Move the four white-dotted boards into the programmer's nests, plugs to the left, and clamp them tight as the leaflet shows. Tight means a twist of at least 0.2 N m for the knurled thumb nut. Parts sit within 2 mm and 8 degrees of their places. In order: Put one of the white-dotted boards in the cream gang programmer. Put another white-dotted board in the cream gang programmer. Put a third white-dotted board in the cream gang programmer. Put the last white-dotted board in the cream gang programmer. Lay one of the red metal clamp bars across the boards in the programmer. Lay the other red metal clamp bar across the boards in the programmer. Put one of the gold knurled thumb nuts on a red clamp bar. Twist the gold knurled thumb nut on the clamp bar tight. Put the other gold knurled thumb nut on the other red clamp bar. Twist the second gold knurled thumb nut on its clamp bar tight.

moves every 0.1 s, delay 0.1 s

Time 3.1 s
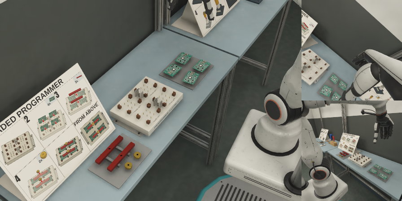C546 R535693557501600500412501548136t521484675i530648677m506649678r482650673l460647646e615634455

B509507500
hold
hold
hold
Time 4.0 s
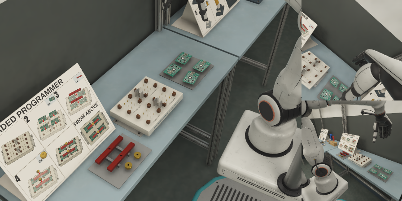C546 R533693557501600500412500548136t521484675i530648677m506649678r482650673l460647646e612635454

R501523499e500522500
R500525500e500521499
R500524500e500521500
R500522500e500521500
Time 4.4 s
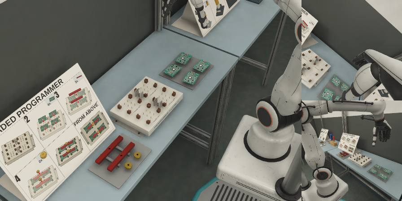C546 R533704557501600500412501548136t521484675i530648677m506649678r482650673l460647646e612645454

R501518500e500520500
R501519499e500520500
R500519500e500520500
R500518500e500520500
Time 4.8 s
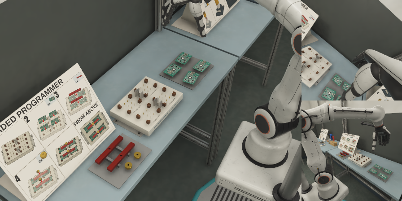C546 R533713557501600500412500548136t521484675i530648677m506649678r482650673l460647646e613654454

R500513500e500520500
Re500512500
hold
hold
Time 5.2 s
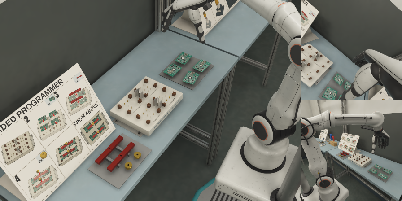C546 R533717557500600500412500548136t521484675i530648677m506649678r482650673l460647646e613659454

hold
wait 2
Rr500499500
Ri502500500m501500500r500474501l501492504
Ri503500500m502500500r501432485l504456509
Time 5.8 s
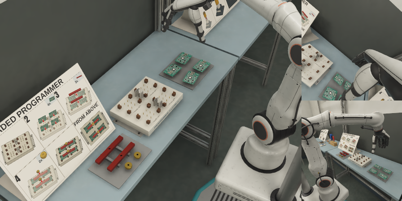C546 R533718557501600500412500548136t521485675i530648677m506649678r482643673l460645647e612659454

Ri503500500m503500500r503413443l509416484
Rr503441428l509421443
Rr503478446l506460435
Rr501498480l501495461
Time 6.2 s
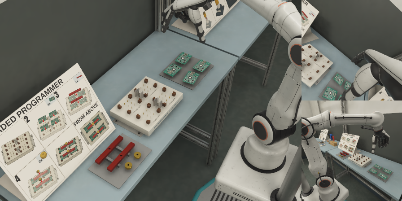C546 R533718557501600500412500548136t521484675i533648677m509649678r486557603l470553600e613659454

Rl500502486
Rt500502501i500495501m500498500r500501494l501500494
R501502501t500507501i500489501m500492500
R501505504t500513502i500486501m500488500
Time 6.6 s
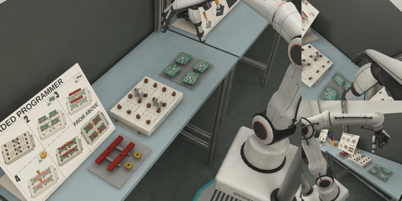C546 R533718557501600500412500548136t521486676i533642678m509646678r486557595l470555585e612659454

R502510507t500514501i501489500m500488500
R502514510i501489500m500488500
R502519513500501500500i500490500m500488500
R503523517t500503498i500489500m500488500
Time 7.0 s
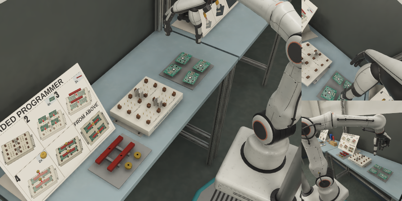C546 R533724561501600500412501548106t522501677i534626678m509630678r486557594l470555585e611658458

R504530522501501501500t500508500i500489500m500488500
R505537527501502501500t500511500i500489500m500488500
R505542530t500512500i500489500m500488500
R506546533501502501500t500510500i500495500m500495500
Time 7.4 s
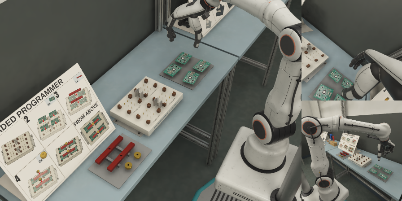C546 R535740573500600500413500550080t522512677i534612678m509614678r486557594l470555585e606658467

R505545531t500510500i500496500m500495500
R505540526t500501500m500498500
R504532519501501501500t500511499i499492499m500492499r500500497l500501498
R503524513t500502500i500499500m500498500r500500499l500501500
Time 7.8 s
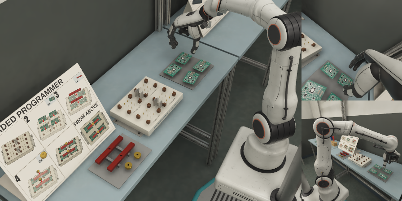C546 R537758584499600499414500551067t522520677i534607678m509609678r486557594l470556584e602660480

R501515506t500505500l500500501
R500509501r500500501
Rt500501500i500502500
hold
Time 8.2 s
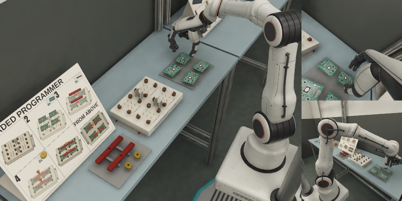C546 R537763586499600500414499551062t522524677i534608678m509608678r486557594l470556585e601661483

hold
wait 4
R501499499
hold
hold
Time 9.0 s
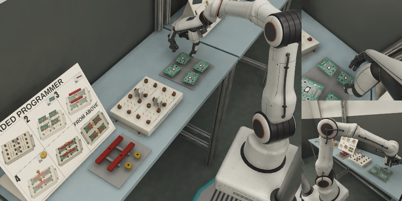C546 R537762586499600500414499551063t522524677i534609678m509608678r486557594l470556585e601661483

hold
R502504500501501500500
R503509501
R502513500
R501515499
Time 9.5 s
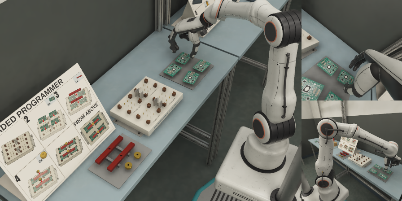C546 R538765587499600501415499552063t522524677i534609678m509608678r486557594l470556585e601661483

R501514499
R501510500
hold
R500500499
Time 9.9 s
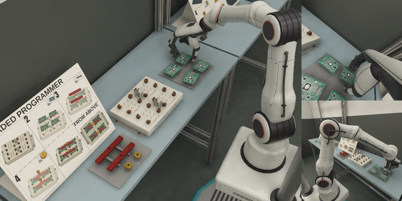C546 R538771587499600501415499552063t522524677i534609678m509608678r486557594l470556585e600662485

hold
hold
hold
R500501500
R500503500
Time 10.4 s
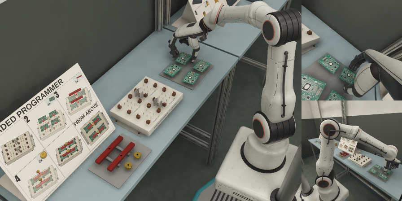C546 R538771586499600501415499552063t522524677i534609678m509608678r486557594l470556585e600662485

R500503499
R501503499
R500499499
hold
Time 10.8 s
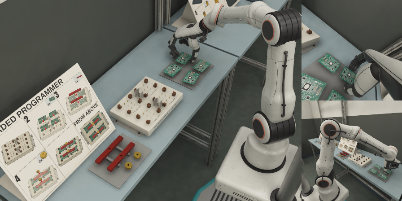C546 R538772587499600501415499552062t522525677i534609678m509608678r486557594l470556585e600662486

hold
hold
R501499500
hold
hold
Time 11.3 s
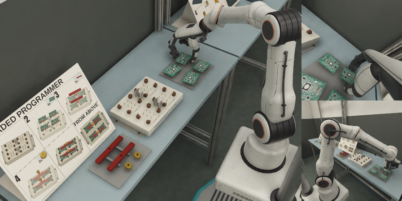C546 R538772587499600501415499552062t522525677i534609678m509608678r486557594l470556585e600662486

hold
hold
R501499499
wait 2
R500499499
Rt500502500i500498500m500498500
Rt500505500i500494500m500495500
hold
Rt500504500i500494500m500495500
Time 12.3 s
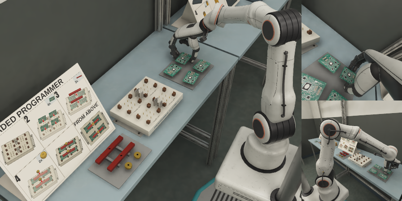C546 R538771586499600501415499552054t522528677i534604678m509604678r486557594l470556585e600662485

Rt500504500i500494500m500495500
Rt500504500i500494500m500495500
Rt500499500i500499500m500499500
Rt500503499i500499499r500500499l501500499
Rt500504499r500501497l501500497
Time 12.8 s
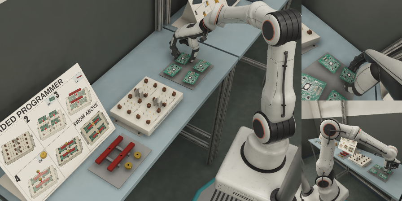C546 R538771586499600501415499552050t522529677i534600679m509600678r486557594l470556585e600662485

Rt500505499i500497499m500498499r500500496l501500496
Rr500500496
Rr500501497l500501497
hold
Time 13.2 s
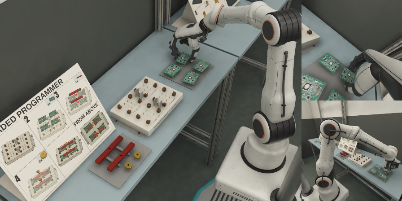C546 R538771586499600501415499552049t521530676i534600678m509600678r486557589l470556581e600662485

hold
R500496500
R500492500
R500486498500501500500
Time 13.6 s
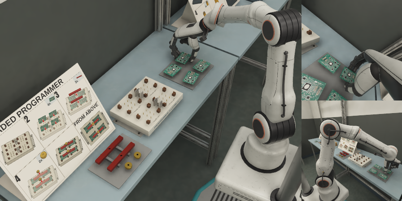C546 R538770587499600501415498552049t521530676i534599678m509600678r486558588l470557579e600662485

R500482496500503500500
R498479492501507500500
R496480486500512500500
R495483484500515500500
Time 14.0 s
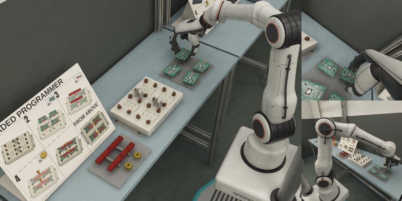C546 R537762583499600501421498561049t521530676i534599678m509600678r486558588l470557579e603660477

R495489485500515499500
R495493486500514499500
R496495488500513500500
R497496489500512500500
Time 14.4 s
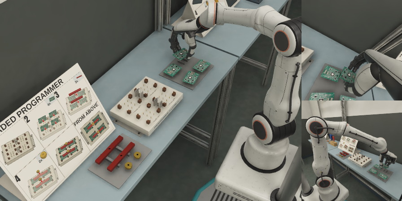C546 R535758577499600502437498577049t521530676i534599678m509600678r486558588l470557579e605658468

R497497489500512500500
R496497490500512499500
R496498490499513499500t501504500r499500499
R497499489499513500500
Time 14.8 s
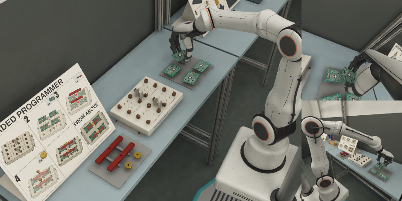C546 R533757573500600502453498588049t521530676i534599678m509600678r486558588l470557579e607658464

R497499489500513500500
R496499488500515499500
R495499488500517499500
R495499486500520500500
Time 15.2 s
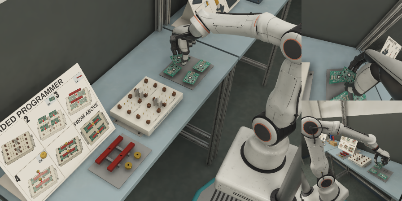C546 R532757568500600502474498597049t522530677i534599678m509600678r486558587l470557579e609658462

R494499483499523500500
R493498481499526499500
R493498480500529499500
R493500479499531499500
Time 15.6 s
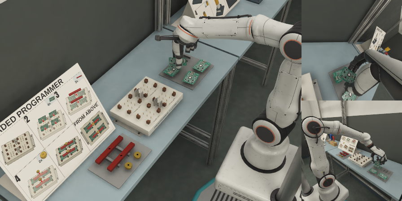C546 R529756560500600503513497599049t522530677i534599678m509600678r486558587l470557579e607658464

R492500478498531499500
R492500479498530499500
R492500479498531499500
R493501479498531500500
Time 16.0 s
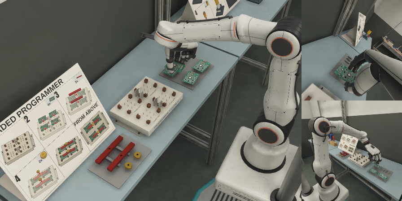C546 R526755551500600503557497582049t522530677i534599678m509600678r486558587l470557579e596659470

R493501478498531500500
R493500478497530499500
R493500478497530499500
R492500478497531500500
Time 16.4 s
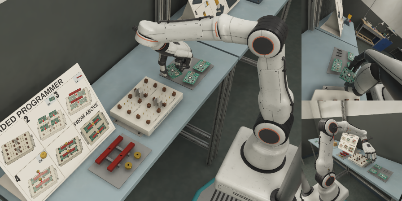C546 R523755542501600503588498547049t522530677i534599678m509600678r486558587l470557579e584663475

R492500478498530500500
R493500477498530500500
R492500476497530501500
R492500476497530501500
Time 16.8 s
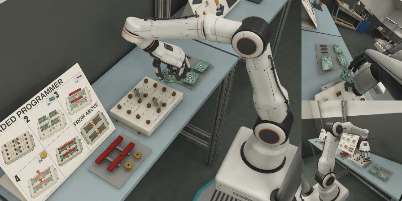C546 R519754532502600503600498502049t522530677i534599678m509600678r486558587l470557579e575667479

R492500475497530501500
R492501474498530501500
R492502475498528501500
R493504478497523501500
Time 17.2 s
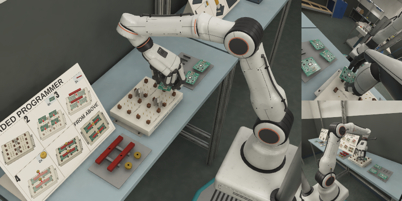C546 R516755521502600502591499458049t522530677i534599678m509600678r486558587l470557579e571669482

R495505484498516501500
R497505490498509501500
R499505495498504501500
R500504498
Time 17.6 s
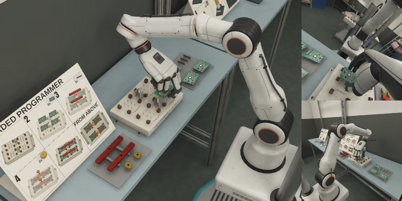C546 R514757517502600501583499444049t522530677i534599678m509600678r486558587l470557579e571669483

hold
hold
hold
hold
R503502499499500501500
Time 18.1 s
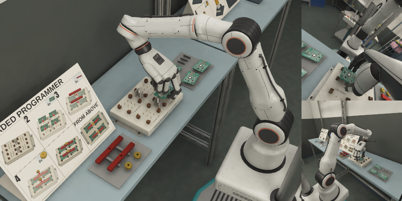C546 R514758517502600500583499444049t522530677i534599678m509600678r486558587l470557579e571669483

R504505499
R503508499
R501509500
R501508500
